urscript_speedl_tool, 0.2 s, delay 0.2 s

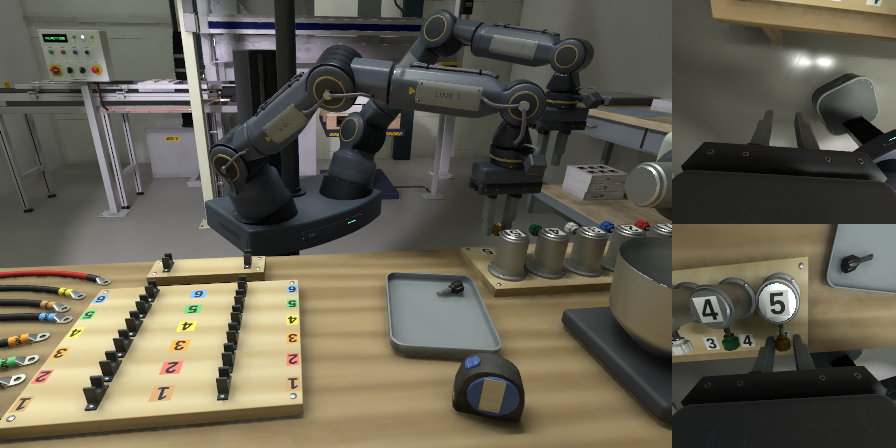R 301 302 666, 0 100 0, -99 0 -11, 25. L 493 235 897, 0 100 0, -99 0 -11, 31. Camera 1231, 0 41 91, 100 -1 0

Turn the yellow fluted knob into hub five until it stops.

speedl(in_tool([-0.001, -0.004, 0.118, 0.00, 0.00, -0.01]), a=5) # right
rq_move(196) # right
speedl(in_tool([-0.001, -0.002, 0.000, 0.00, 0.00, -0.01]), a=5) # left
rq_move(184) # left
